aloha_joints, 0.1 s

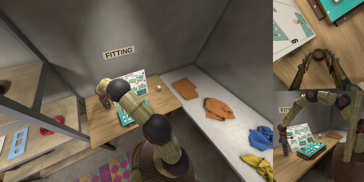R joints -42 40 28 70 0 42 -38, 531 456 26, 0 0 -100, -99 17 0, 49. Torso joints 267. Base. Camera 48 188 913, 59 -5 -80, -8 -100 0
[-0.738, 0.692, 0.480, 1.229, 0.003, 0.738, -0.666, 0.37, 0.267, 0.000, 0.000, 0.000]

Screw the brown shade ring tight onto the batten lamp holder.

[-0.738, 0.693, 0.480, 1.228, 0.003, 0.738, -0.666, 0.33, 0.267, 0.000, 0.000, 0.000]
